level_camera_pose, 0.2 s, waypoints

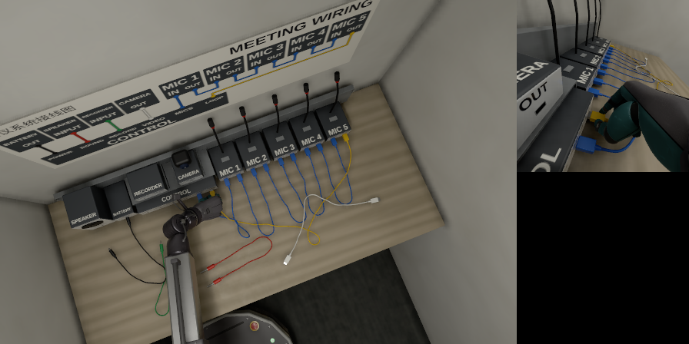R -177 1373 160, -7 91 40, 97 -3 23, 0, tips 15 39 120, 15 65 123, 7 32 76, -8 29 71, -16 29 62. Base. Camera 1404, 0 98 18, 100 0 0
R456843290493591540597497523000t500500500i500500500m500500500r500500500l500500500 B500500500

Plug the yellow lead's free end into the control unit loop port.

R455843292493591540597497523000t504525487i505471489r500500498l501500502 B500501500
